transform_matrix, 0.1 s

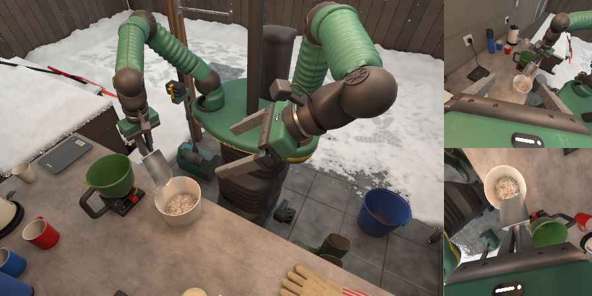R 449 -170 1182, 2 -14 -99, 98 -19 5, 18. L 462 181 1383, 24 -74 -62, -94 -33 3, 110. Base. Camera 753 383 1750, -55 -43 -71, -56 83 -6
right matrix: 0.196 0.980 0.024 0.449 0.971 -0.191 -0.140 -0.170 -0.133 0.050 -0.990 1.182; gripper: 0.018
left matrix: 0.227 -0.943 0.243 0.462 -0.580 -0.332 -0.744 0.181 0.783 0.028 -0.622 1.383; gripper: 0.110
base: 0.000 0.000 0.000

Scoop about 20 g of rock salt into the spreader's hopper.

right matrix: 0.246 0.967 -0.061 0.443 0.963 -0.251 -0.097 -0.149 -0.109 -0.035 -0.993 1.164; gripper: 0.000
left matrix: 0.227 -0.943 0.242 0.462 -0.580 -0.331 -0.744 0.181 0.782 0.028 -0.623 1.383
